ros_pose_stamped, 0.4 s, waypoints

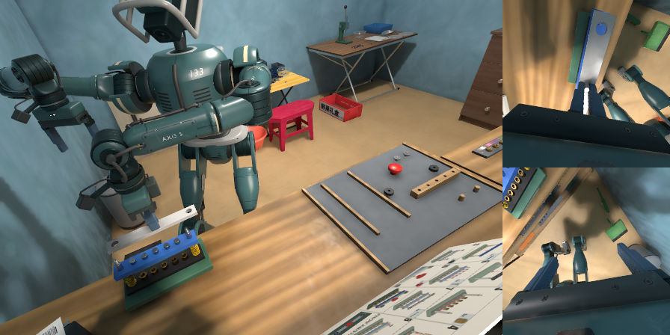R 330 -255 310, 0 0 -100, 0 -100 0, 110. L 523 -1 200, -1 1 -100, -85 -52 0, 9. Base. Camera 887 313 623, -79 -13 -60, -7 99 -13
right_pose: {position: {x: 0.3296, y: -0.2548, z: 0.3101}, orientation: {x: 1.000, y: 0.000, z: 0.000, w: 0.000}}
right_gripper: {position: 0.1100}
left_pose: {position: {x: 0.5235, y: -0.0010, z: 0.1997}, orientation: {x: -0.871, y: 0.490, z: 0.005, w: 0.001}}
left_gripper: {position: 0.0091}
base: {forward: 0.0000, left: 0.0000, turn_left: 0.000}

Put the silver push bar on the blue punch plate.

right_pose: {position: {x: 0.3293, y: -0.2547, z: 0.3100}, orientation: {x: 1.000, y: 0.000, z: 0.000, w: 0.000}}
left_pose: {position: {x: 0.5354, y: -0.0212, z: 0.1698}, orientation: {x: -0.869, y: 0.494, z: 0.002, w: -0.001}}
left_gripper: {position: 0.0000}
base: {forward: 0.0001, left: 0.0003, turn_left: 0.000}
